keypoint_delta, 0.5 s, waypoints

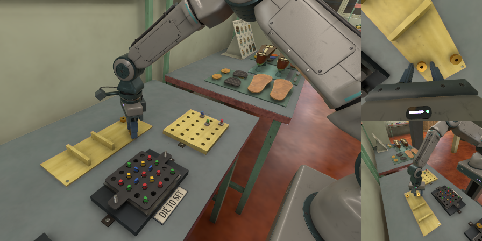R -127 425 558, 0 100 0, -42 0 91, 42. Base. Camera 448, 5 55 83, 100 -9 0

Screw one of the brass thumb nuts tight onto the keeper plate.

R500501499482499539518499462 B500500500
